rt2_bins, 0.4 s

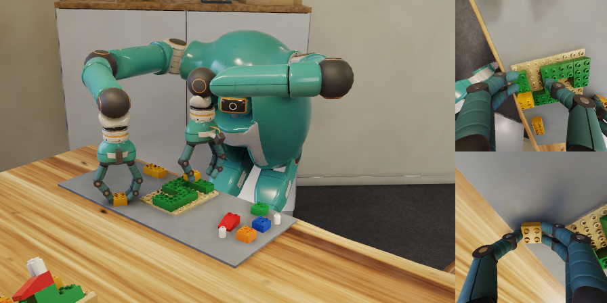R 624 -51 31, 0 -1 -100, -74 67 -1, 26, tips 0 -21 145, 12 22 146, -12 22 146. L 493 108 76, -2 -1 -100, 89 -46 -1, 41, tips 0 30 146, 12 -28 146, -12 -28 146. Base. Camera 1433 666 552, -83 -43 -36, -47 88 3

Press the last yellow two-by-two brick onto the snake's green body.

0 128 128 139 128 128 129 232 128 128 128 128 128 128 128 128 128 161 178 123 128 126 36 172 128 128 128 128 128 128 128 128 128 128 128 128
